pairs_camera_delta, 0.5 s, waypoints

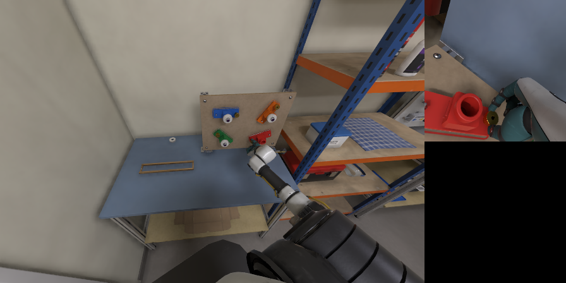R 255 6 883, -9 -67 74, 4 74 67, 8, tips 8 30 125, 21 61 125, 6 45 70, -10 41 62, -22 41 56. Base. Head -30 42. Camera 1544, 0 -74 -67

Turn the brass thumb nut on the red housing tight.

position x=+0 y=+0 z=+0 rotation rx=+0.0 ry=-0.1 rz=+0.0 grip=+5 thumb thumb_x=+9 thumb_y=-5 thumb_z=+0 index index_x=-6 index_y=+6 index_z=+0 middle middle_x=+0 middle_y=+0 middle_z=-1 ring ring_x=+0 ring_y=+0 ring_z=+0 little little_x=+0 little_y=+0 little_z=+0 | base forward=+0 left=+0 turn_left=+0.0
